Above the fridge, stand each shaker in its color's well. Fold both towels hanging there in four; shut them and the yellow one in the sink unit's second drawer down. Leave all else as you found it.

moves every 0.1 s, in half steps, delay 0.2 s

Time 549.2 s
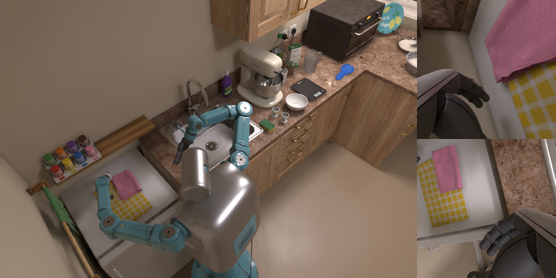C549 R437807485453519414489596527036t515521624i521572625m504573625e528786546 L318865492433574510471487405075t515498625i521408625m504408626e370815400

R460422496383554434500e496504502
R457424511382550429500e494502501
R457434522381546423500e494502501
R456444536379540422500e494502501
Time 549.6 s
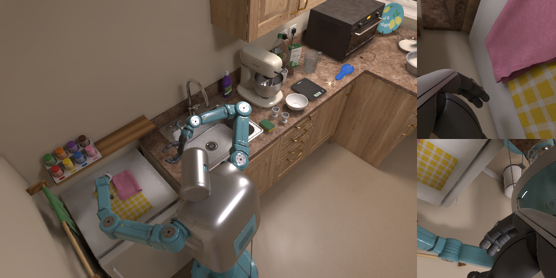C549 R428788481419483443523579443036t515521624i521572625m504573625e527785546 L318865492433574510471487405075t515498625i521408625m504408626e370815400

R456456543379536422500e493508503
R458468547382532421500e492506502
R461478549382526424500e494504501
R464486548385522428500
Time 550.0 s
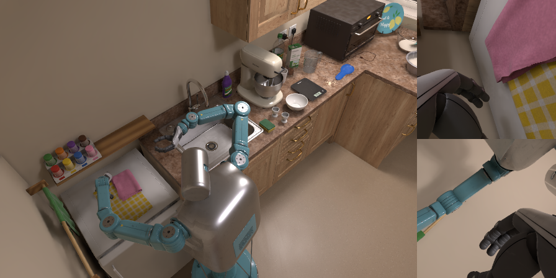C549 R417777489402503481518490402036t515521624i521572625m504573625e526785547 L318865492433574510471487405075t515498625i521408625m504408626e370814400

R467496548390520431500
R472502544394518436500
R476508541399518442500
R479514536408516448500
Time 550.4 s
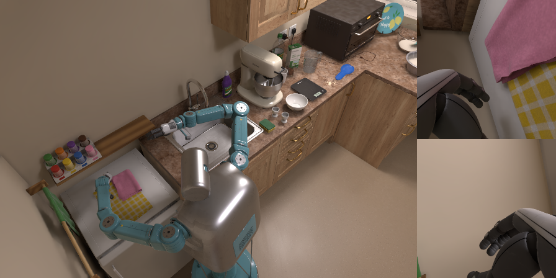C549 R410775499411540479477420445036t515521624i521572625m504573625e524785547 L318865492433574510471487405075t515498625i521408625m504408626e370815400

R482516531414514452500
R486516529424514456500
R489516524434512462500
R493514519444510469500e500498500
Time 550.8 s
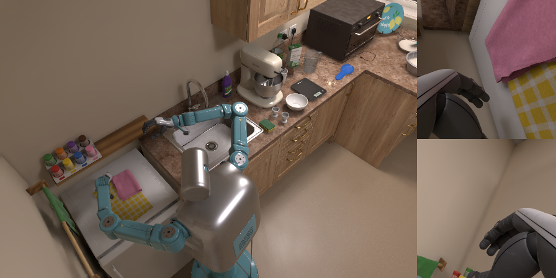C549 R406778506426550455440421510036t515521624i521572625m504573625e523787547 L318865492433574510471487405075t515498625i521408625m504408626e370815400

R493514515454508475500e500498500
R495510511465508480500e500498500
R497510508475506486500
R500504504485504493500
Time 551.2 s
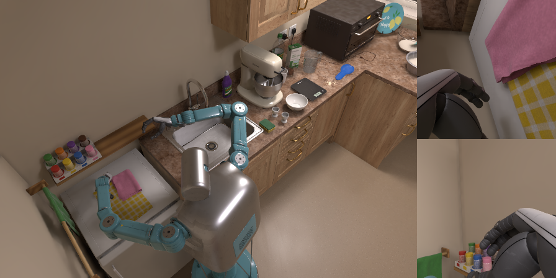C549 R404781510434544439426449544036t515521624i521572625m504573625e523786547 L318865492433574510471487405075t515498625i521408625m504408626e370815400

hold
R500500500498500499500
hold
hold
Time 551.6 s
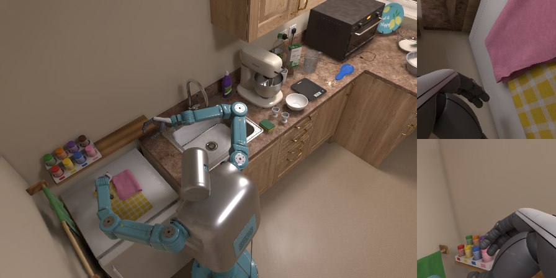C549 R404782511435540436424461552036t515521624i521572625m504573625e522787547 L318865492433574510471487405075t515498625i521408625m504408626e370815400

R500500504507500497500t500497500i500503500m500503500 L509490497499494494500t500499500i500502500m500502500
R499500509512500496500t500493500i500507500m500507500 L519476493500490488500t500493500i500508500m500508500
R499498516517498492500 L532460492500482481500t500489500i500512500m500512500
R500498522522498488500 L541450488500476474500t500490500i500505500m500506500e493464488
